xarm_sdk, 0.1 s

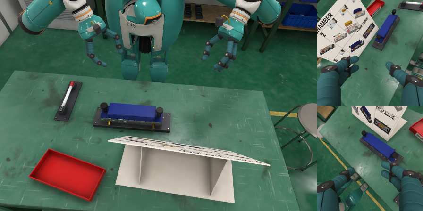R 405 -86 254, 19 44 -88, 69 -70 -20, 62, tips 0 -45 146, 12 34 147, -12 34 147. L 416 280 281, 48 -37 -80, -84 -47 -28, 62, tips 0 45 146, 12 -34 147, -12 -34 147. Base. Camera 971 96 757, -59 1 -81, -6 100 6
right.set_servo_cartesian([405.4, -85.8, 253.9, -167.1, -26.0, 38.8])
right.set_gripper_position(415)
right.move_thumb(0.0, -45.1, 145.9)
right.move_index(11.5, 33.6, 146.9)
right.move_middle(-11.5, 33.6, 146.9)
left.set_servo_cartesian([416.1, 279.8, 280.5, -160.4, -32.1, -71.4])
left.set_gripper_position(419)
left.move_thumb(0.0, 45.1, 146.1)
left.move_index(11.5, -34.2, 147.0)
left.move_middle(-11.5, -34.2, 147.0)
base.move(0.0, 0.0, 0.0)

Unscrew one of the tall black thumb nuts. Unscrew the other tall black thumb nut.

right.set_servo_cartesian([421.0, -89.8, 263.5, -167.0, -20.9, 32.7])
right.set_gripper_position(330)
right.move_thumb(0.0, -35.1, 145.9)
right.move_index(11.5, 29.3, 146.9)
right.move_middle(-11.5, 29.3, 146.9)
left.set_servo_cartesian([432.5, 237.2, 285.8, -161.9, -27.6, -81.4])
left.set_gripper_position(335)
left.move_thumb(0.0, 35.6, 146.1)
left.move_index(11.5, -29.2, 146.9)
left.move_middle(-11.5, -29.2, 146.9)
base.move(0.0, -0.2, 0.0)
